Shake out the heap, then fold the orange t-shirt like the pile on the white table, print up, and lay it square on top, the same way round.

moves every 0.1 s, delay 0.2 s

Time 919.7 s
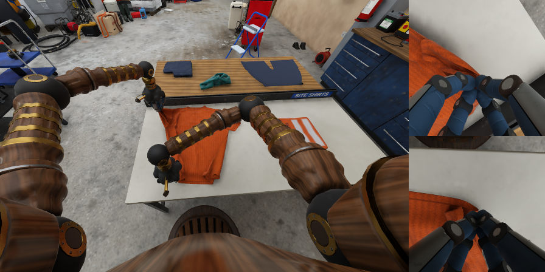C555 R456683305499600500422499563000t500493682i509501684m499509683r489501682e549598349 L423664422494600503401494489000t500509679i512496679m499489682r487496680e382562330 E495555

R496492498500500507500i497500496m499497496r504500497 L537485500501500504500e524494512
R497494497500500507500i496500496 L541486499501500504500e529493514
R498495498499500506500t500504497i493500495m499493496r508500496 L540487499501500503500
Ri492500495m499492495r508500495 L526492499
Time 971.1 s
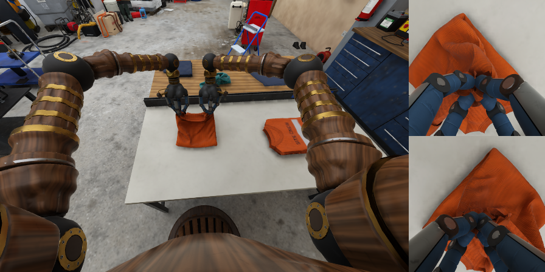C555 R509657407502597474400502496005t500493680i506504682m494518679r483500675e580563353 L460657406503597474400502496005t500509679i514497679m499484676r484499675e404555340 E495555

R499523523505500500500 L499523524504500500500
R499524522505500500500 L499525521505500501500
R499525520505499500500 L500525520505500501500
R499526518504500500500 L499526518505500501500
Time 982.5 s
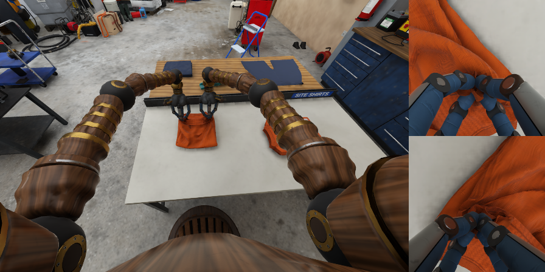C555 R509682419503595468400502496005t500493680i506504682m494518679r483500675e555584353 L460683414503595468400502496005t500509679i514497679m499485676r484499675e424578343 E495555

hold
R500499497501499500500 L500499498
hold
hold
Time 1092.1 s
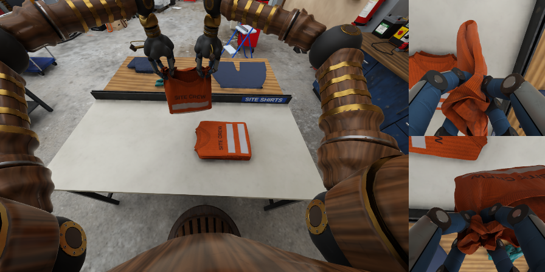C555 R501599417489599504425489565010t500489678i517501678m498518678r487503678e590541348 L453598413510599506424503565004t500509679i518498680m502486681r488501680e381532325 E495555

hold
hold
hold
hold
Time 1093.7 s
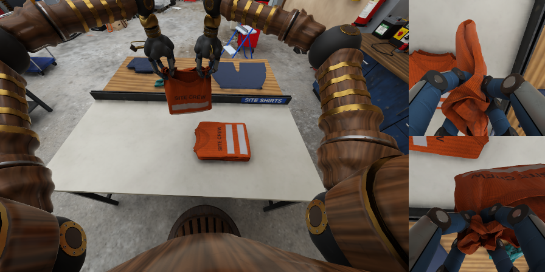C555 R501599417489599504425489565010t500489678i517501678m498518678r487503678e590541349 L453598413510599506424504565004t500509679i518498680m502486681r488501680e382532326 E495555

hold
hold
hold
hold
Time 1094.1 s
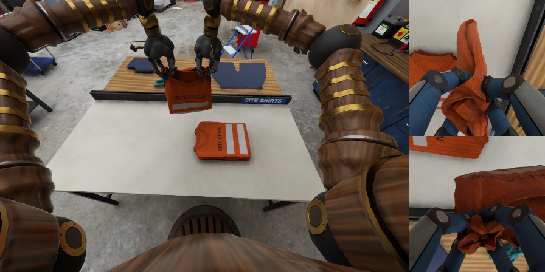C555 R501599417489599504425489565010t500489678i517501678m498518678r487503678e590541349 L453598413510599506424503565004t500509679i518498680m502486681r488501680e382532326 E495555

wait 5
R502499498 L501499497
R509499497500497500500 L509499491500497500500
R517499495500494500500 L517498484500494500500
R521499494500492500500 L522498480500493500500
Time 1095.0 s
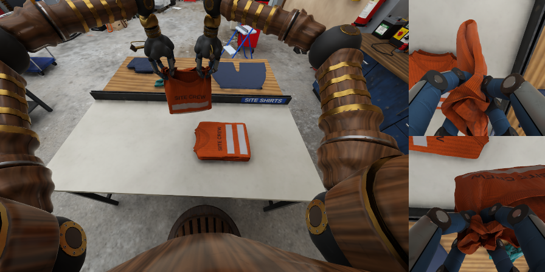C555 R502599417489599504424489564010t500489678i517501678m498518678r487503678e592542348 L454598413510599506424504564003t500509679i518498680m502486681r488501680e382532325 E495555

R521498494500492500500 L522498480500492500500e506495502
R519499494499492500500 L522498481499492500500e508495503
R519499494499492500500 L521498481499493499500e508497504
R519500495499492499500 L521499482499493499500e508496503
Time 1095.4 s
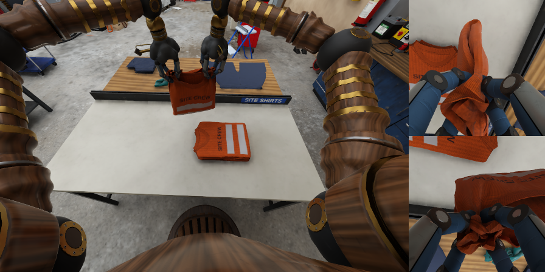C555 R510599415488599503417488555010t500489678i517501678m498518678r487503678e599543346 L463598405509599508417503555003t500509678i518498680m502486681r490502679e383528325 E495555

R518499494500493499500 L521499481499492500500
R518499494500493500500e510501496 L522499481500492500500
R519499494499492500500 L523499481500493499500
R518499494499492499500 L522499482499493499500e509507508
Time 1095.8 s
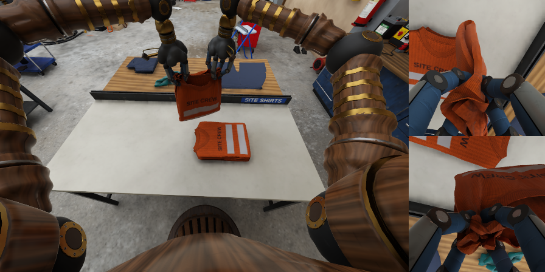C555 R518599413488599502412489545010t500489678i517501678m498518678r487503678e606543343 L472598398508599508411504545003t500509678i518498680m502486681r489502679e386525325 E495555

R517500494500492499500 L522499482499493500500e509514510
R517500495500492500500 L522499483499493500500
R517499495500493500500 L522499482500493499500
R517498494500493499500 L523499482500492499500
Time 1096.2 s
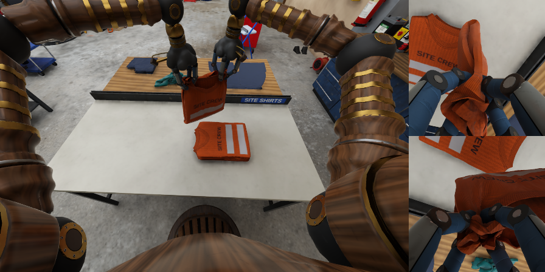C555 R526599411489599500407489534010t500489678i517501678m498518678r487503678e611544341 L482598391507599508406504535003t500509678i518498680m502486681r489502679e389527328 E495555

R517498494499492499500 L523499482500493500500
R516499494499492500500 L522498483499493500500
R516500495500493500500e507501496 L522499484499493499500e515505509
R516500495500492499500 L523499484500492499500e515512511
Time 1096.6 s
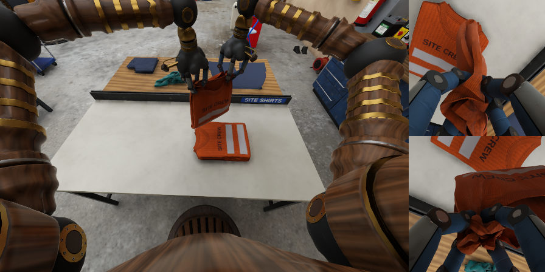C555 R533599409489599498403490523009t500489678i517502678m498518678r487503678e616546338 L492598384507599509403504524003t500509678i518498680m502486681r489502679e395525330 E495555

R515499494500491499500 L524499483500492499500
R516500494499492499500 L525500483500492499500
R517500494499492499500 L526500483500492500500
R517500494500492499500 L526500483499492500500
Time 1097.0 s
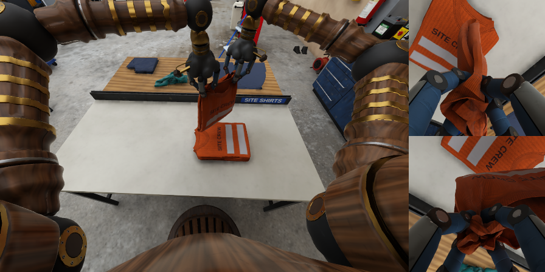C555 R541600407490599497401490511009t500489678i517502678m498517678r487503678e621546335 L503598377506599509401505512003t500509678i518498680m502486681r489502679e402527334 E495555

R517500494500491499500i462498470 L527500483499492499500e522498506
R517500494499491500500 L527501483500492499500e523496505
R517500493499492500500 L527501483500492499500e524498505
R516501493500492499500e506501495 L527500483500492499500e524499505
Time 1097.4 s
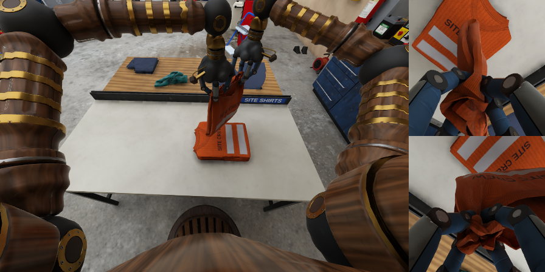C555 R548600405491599495400491499009t500489678i517502678m498517678r487503678e625547332 L515599370505599509400505499003t500509678i518498680m502487681r489502679e412525336 E495555

R516501494500491499500e506500496 L527500484500492499500e525500505
R515500495500491499500 L526501484500492499500e525506507
R514501494500492499500 L526502485500492499500e524519510
R513502494500492499500 L525502486500492499500
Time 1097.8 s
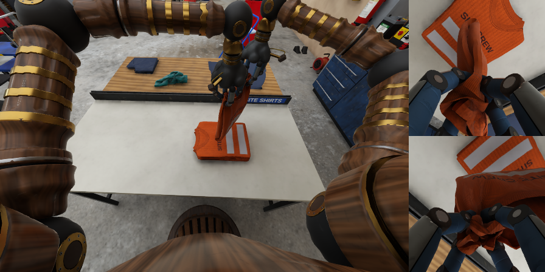C555 R556601403492599493401491486009t500489678i517502678m498517678r487503678e629548329 L527599364505599510401506486003t500509678i518498680m502487681r489502679e422524338 E495555

R511502495499492499500 L523502486500491499500
R510501495499491499500 L522500487500491499500
R509501495500491499500 L521501488500492499500
R507501495500492499500 L519501489500492499500
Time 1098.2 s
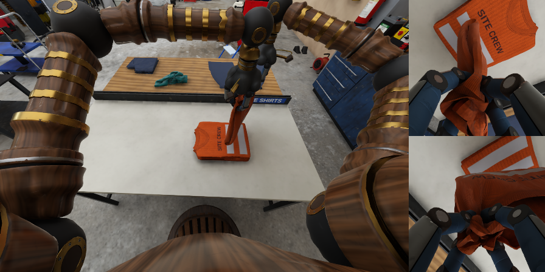C555 R562602401494599491404492474009t500489678i517502678m498517678r486503678e632549326 L538601358504599510404507473003t500509678i518498680m502487681r489502679e433528340 E495555

R505501495500492499500 L517501490500492499500
R503501496500492499500 L515501491500493499500e516501500
R501501496500493499500 L514502491500494498500e515499499
R501501496500494499500e499495500 L514501492500495498500
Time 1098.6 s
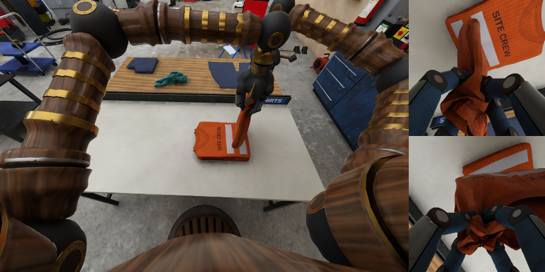C555 R565603399496599491407493464009t500489678i517502678m498517678r486503678e633550325 L546601355504599510407507463003t500509678i518498680m503487681r489502679e439529341 E495555

R502502495500494499500e499489499 L513501492500495498500
R502502495500494499500e499489499 L513502492500494499500
R502502496500494499500e498493501 L513503492500494499500
R502502496500494499500e498498502 L512502493500494498500
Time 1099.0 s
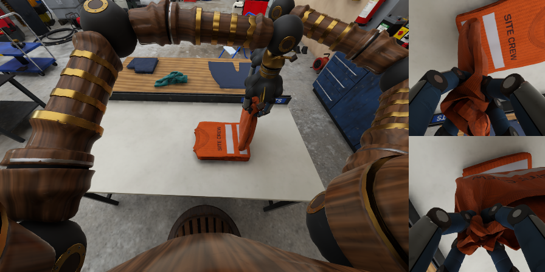C555 R566604398498599490411494455009t500489678i517502678m498517678r486503678e633547324 L553602352505599510411509455003t500509678i518498680m503487681r489502679e445528340 E495555

R501502496500494499500e498501502 L511502493500494498500
R500502496500495498500 L510502493500495498500
R500502496500494498500 L510502493500495499500
R500502497500494499500 L510502494500494499500
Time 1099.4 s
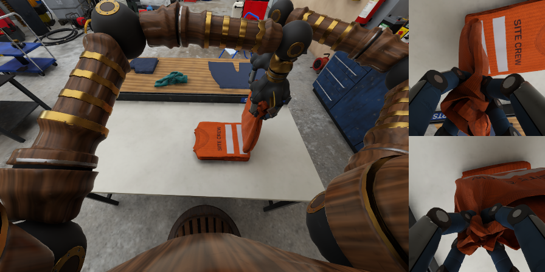C555 R568606396501599490416495446009t500489678i517502677m498517677r486503678e634545324 L559604349505599510417510446003t500509678i518498680m503487681r489502679e451529340 E495555

R501503497500494499500 L509503494500494498500
R501503497500494499500 L508503495500494498500
R499503497500494499500 L507503496500494499500
R499502497500494498500 L506503496500495499500
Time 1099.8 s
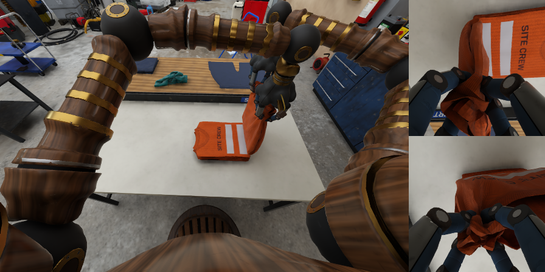C555 R568608395504599489421496439009t500489678i517502677m498517677r486503678e634546324 L564606347506599510422511439002t500509678i518498680m503487681r489502679e455530340 E495555

R499502497500494498500 L504502497500495498500
L502501497
hold
R499499498 L499499498
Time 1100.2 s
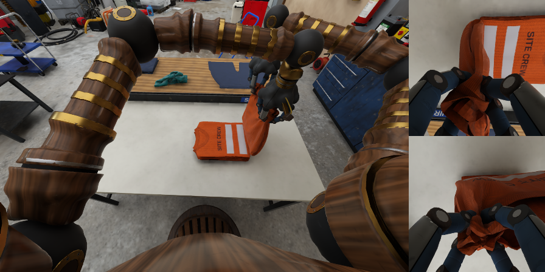C555 R569609395506599490426498432009t500489678i517502677m498517677r486503678e633546324 L567608346507599510427512432002t500509678i518498680m503487681r489502679e457531340 E495555

hold
hold
hold
hold
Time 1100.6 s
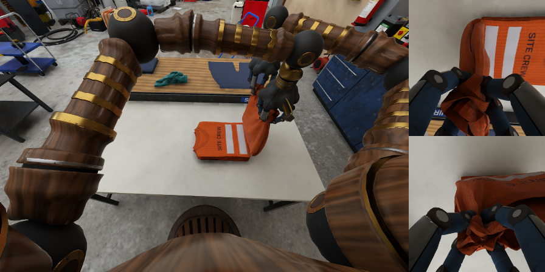C555 R569609394507599490426498433009t500489678i517502677m498517677r486503678e634546324 L567608346508599510427512432002t500509678i518498680m503487681r489502679e457531340 E495555

hold
hold
hold
hold
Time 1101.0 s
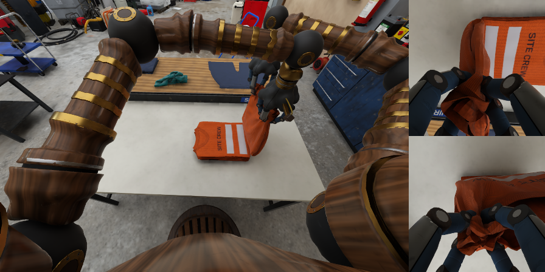C555 R569609394507599490426498433009t500489678i517502677m498517677r486503678e634546324 L567608346508599510427512432002t500509678i518498680m503487681r489502679e457531340 E495555

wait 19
R495500500 L495501499
R491502500 L491503500
R490504501 L490504500
R491505501 L491505500e496501501
R493505500 L493505499
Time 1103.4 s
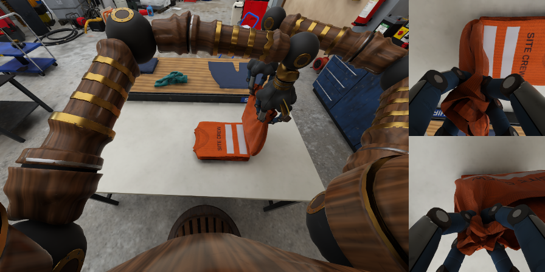C555 R566611395507599490426498433009t500489678i517502677m498517677r486503678e632547326 L564609347508599510427512432002t500509678i518498680m503487681r489502679e455532340 E495555

R495504499e496502504 L495505498
R496505498e496501504 L496506498
R496506498500500499500 L496506499500499499500
R496506499500500498500 L496506499
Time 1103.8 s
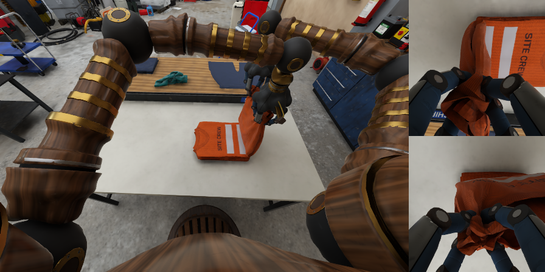C555 R564614395507599490426498433009t500489678i517502677m498517677r486503678e631548327 L562612347508599510427512432002t500509678i518498680m503487681r489502679e453532341 E495555

R497506499 L496506499501500498500
R497506499500499498500 L497506498
R497506499 L497506498500500498500
R495506499500500497500 L495506498500500497500
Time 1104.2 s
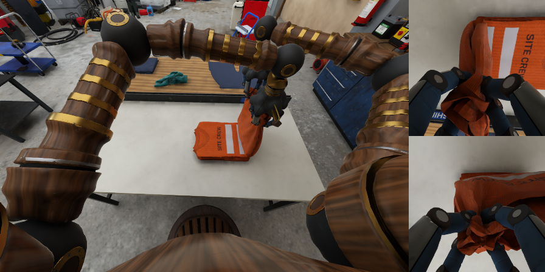C555 R563617395509599489426499432009t500489678i517502677m498517677r486503678e630549328 L561616347510599510428514432002t500509678i518498680m503487681r489502679e451534341 E495555

R492506499500500496500 L492506499500500496500
R488505499500500496500 L489506499500500496500
R486505499501500496500 L486506498500500496500
R486506499501500496500 L485505498500500496500
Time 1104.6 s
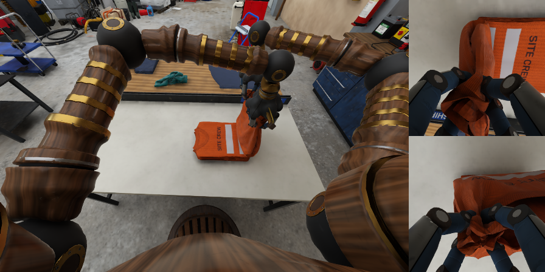C555 R560620395514598489426503433009t500489678i517501677m498517677r486503678e626549331 L559619347515598510429517432002t500509678i518498680m503487681r489502679e445537343 E495555

R485506499500499496500e483499512 L484506498500500496500e477507502
R484506499500499496500 L484507498500500496500e477506501
R483506499500500496500 L483507499500500496500e476508501
R483507499500500495500 L483507499499500495500e474511501
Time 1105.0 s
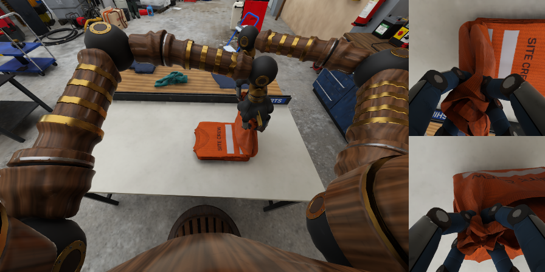C555 R556623395519598489427507432009t500489678i517501678m498517677r486503678e622549334 L553622347520598510430521432002t500508678i518498680m503487681r489502679e438538343 E495555

R483508499500500495500 L483508499499500495500e473511500
R482509499500500495500 L482509498500500495500
R481510499500499495500e473495514 L481510498500500495500
R481510499500499494500e471488513 L481510499500500495500
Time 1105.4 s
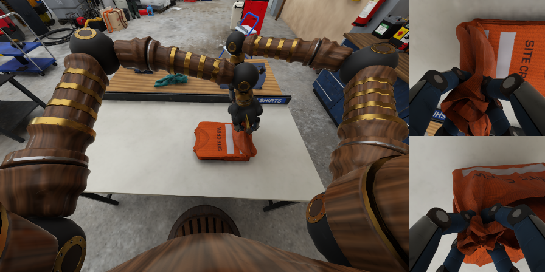C555 R549627395526596488427511433009t500489678i517501678m498517677r487503678e614549339 L547625347526596509431526432002t500508678i518498680m503487681r489502679e427541343 E495555

R481509499500500494500e471495513 L480510499500500494500
R481510499500500495500e473502512 L481510499500500494500
R482511500500500495500 L482511499500500495500
R483511499500500495500 L483511499500500495500
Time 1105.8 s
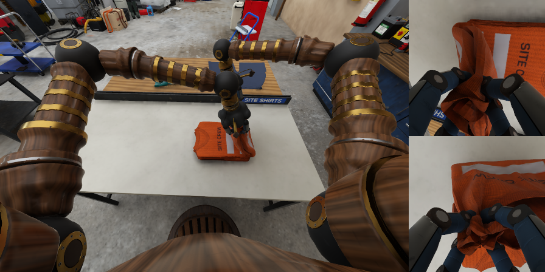C555 R540632396534593488429518432009t500489678i517501678m498517677r487503678e601547346 L538631347535593509434532432002t500508678i518498680m503486681r489502679e411548342 E495555

R484511499500500495500 L483511499500500495500
R484511499501499495500 L483512498500500495500
R484511499501499495500 L484512498500500495500e476515492
R484511499500500495500 L484512499500500495500e475514490
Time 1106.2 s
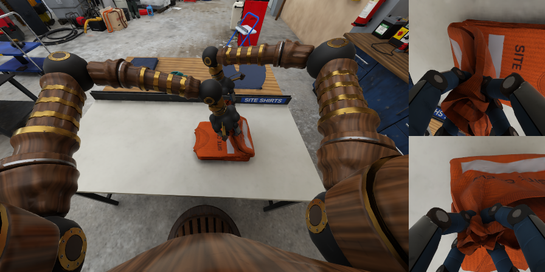C555 R534637396541590488430523432009t500489678i517501678m498517677r487503678e591550350 L531636347542590509437536432002t500508678i518498680m503486681r489502679e399555339 E495555

R485512499500500495500e468503508 L484512499500500495500
R486513499500500495500e466496507 L485513499500500495500
R486510500501500495500e469499506 L486511499500500495500
R486514499500499495500e472511505 L486515498500500495500
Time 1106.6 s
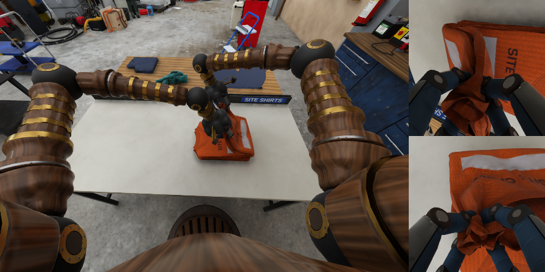C555 R528643396548587487432528432009t500489678i517501678m498517677r487503678e579550353 L525641348549587509439541432002t500508678i518498680m503486681r489502679e389561334 E495555

R488512500500499495500e472513505 L487512499500500495500
R492507499 L492507499500500497500
hold
R502499499
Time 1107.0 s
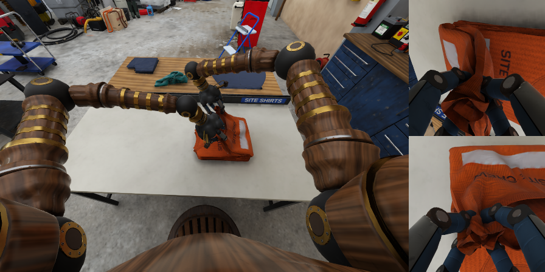C555 R523648396554583488434532432009t500489678i517501678m498517677r487503678e570553354 L520647348554583509442545432002t500508678i518498680m503486681r489502679e381568330 E495555

hold
hold
hold
hold
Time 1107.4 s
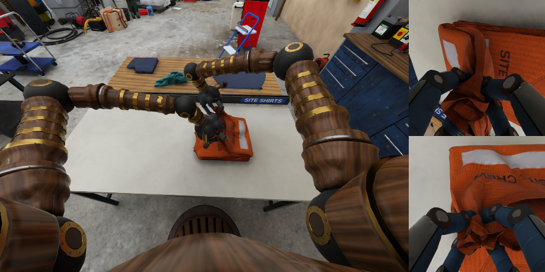C555 R523648396553584488434532432009t500489678i517501678m498517677r487503678e570553355 L520647348554584509442545432002t500508678i518498680m503486681r489502679e381568330 E495555

hold
hold
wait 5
R494506499500500497500 L493507498500500497500
R487513499500500494500 L487514498500500494500
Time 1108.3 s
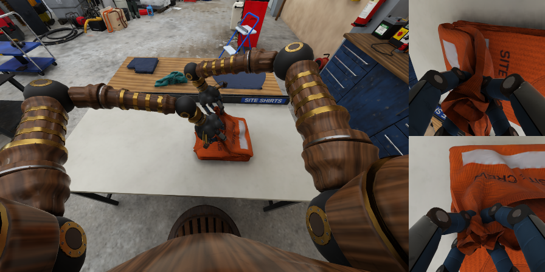C555 R523648396553584488434532432009t500489678i517501678m498517677r487503678e570553355 L520647348554584508442545432002t500508678i518498680m503486681r489502679e381568330 E495555

R482516499500500493500 L483516499500500493500
R483515499500500493500 L483515499500500494500
R486515499500500493500 L485515499500500494500
R488515499500499494500 L487516498500500494500
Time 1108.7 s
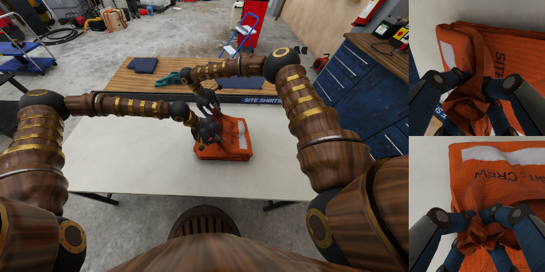C555 R518653396560579487436537432009t500489678i517501678m498517677r487503678e558560356 L515652348561579508446549432002t500508678i518498680m503486681r489502679e372577322 E495555

R489514499500499494500 L488516498500500494500
R488515499501500494500e464517496 L488516498500500494500
R488515499501500494500 L489516499500500494500e486513484
R489515499500499494500 L488515499500499494500e488511485
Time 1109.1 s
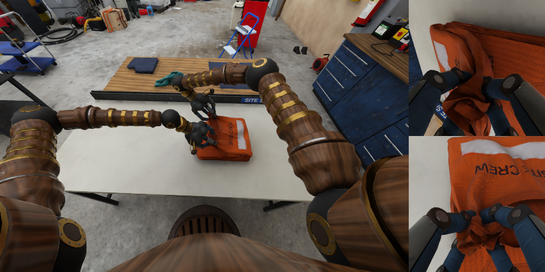C555 R512660396567573486440542432009t500489678i517501678m498517677r487503678e545567355 L510659348568573508450553431002t500508678i518498680m503486681r489502679e364585314 E495555

R490516499500499495500 L489516499500499495500e489512485
R490516499500500495500 L490516499500500495500
R492514499501500495500 L492514499500500495500
R494513499501499495500 L493513498500500495500
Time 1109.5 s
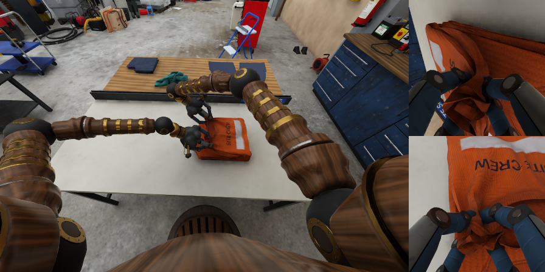C555 R507667396573567486444547432009t500489678i517501678m498517677r487503678e532575352 L505666348574567508456557431002t500508678i518498680m503486681r489501679e359590307 E495555

R495511499500499496500 L495512498500500496500
R496511498500499497500 L496511499500500497500
R498509499 L498509499500500498500
R499508499501500498500 L499508498500500499500
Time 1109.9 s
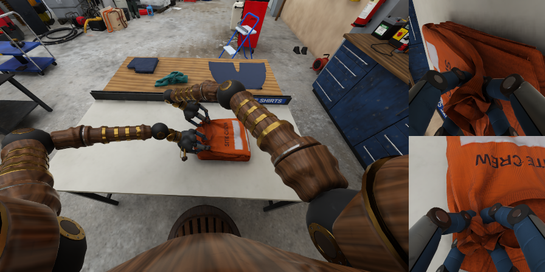C555 R504673397577562486447551432009t500489678i517501678m498517677r487503678e523583348 L502672348578561508460560431002t500508678i518498680m503486681r489501679e357596302 E495555

L500505498
hold
L501499499
R502500499 L501499499500500500500
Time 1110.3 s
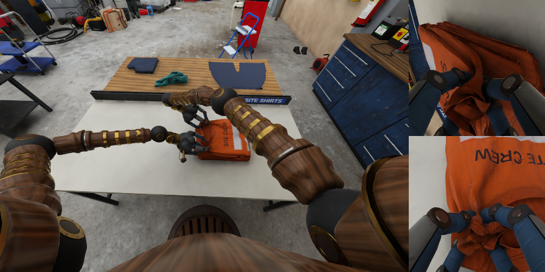C555 R503675397579560487449552432009t500489678i517501678m498517677r487503678e520586346 L501675348580560508461561431002t500508678i518498680m503486681r489501679e356598301 E495555

hold
hold
hold
hold
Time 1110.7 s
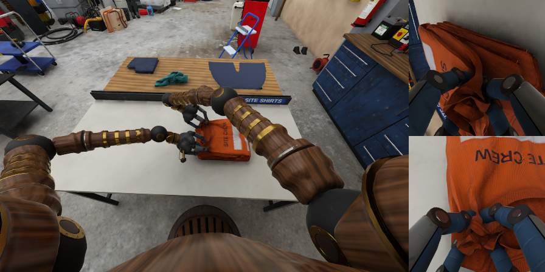C555 R503675397579560487449552432009t500489678i517501678m498517677r487503678e520586346 L501675348580560507461561431002t500508678i518498680m503486681r489501679e356599300 E495555

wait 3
R506490499500500503500 L506490498500500503500e504485513
R511481499500500506500 L511480498501500506500e508472523
R515476500500500507500 L515476499501500507500e511473524
R515476499500500507500 L515476499500500507500e512479521
R515476498500500507500 L514476498500500507500e513480520
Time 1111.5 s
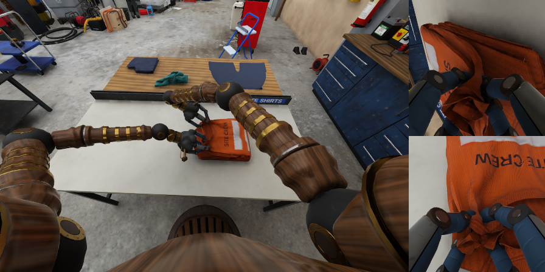C555 R506671397576564487446550432009t500489678i517501678m498517677r487503678e531577351 L504670348576564508457559431002t500508678i518498680m503486681r489501679e359590308 E495555

R514476498500500507500 L514477498501500507500e514482519
R515477499500500507500 L516478498501500507500e517481521
R516477499500501508500e530478505 L517479498500500507500
R517478499500501508500 L518479498500500507500
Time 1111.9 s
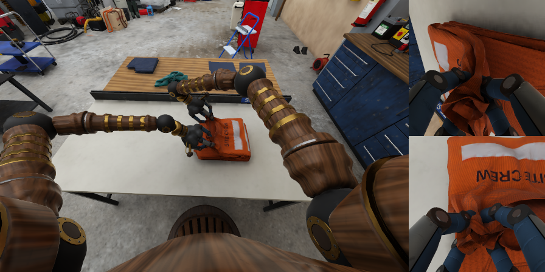C555 R511661396569572488442544432009t500489678i517501677m498517677r487503678e547566355 L509660348569572508451554431002t500508678i518498680m503486681r489502679e365581316 E495555

R518478499500500508500 L518478498500500507500
R519478499499500508500 L518478498501500507500
R519478499499500507500 L519479498501500508500
R519478498500500507500 L519480498500500508500
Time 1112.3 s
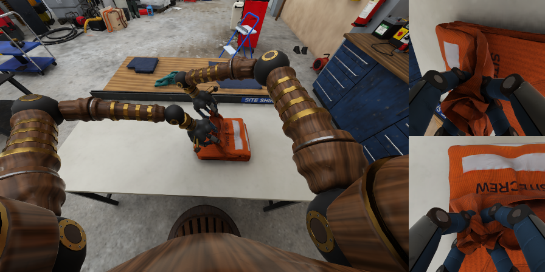C555 R518652396560579488437537432009t500489678i517501677m498517678r487503678e562556355 L516651348561579508446549431002t500508678i518498680m503486681r489502679e374572325 E495555

R519478498500500508500e532484496 L519479499500500507500e531474520
R520477499500501508500e532483494 L520479498501500507500e532473518
R521477499500501508500 L521479498501500507500e533474516
R522478499500500508500 L522478498500500507500
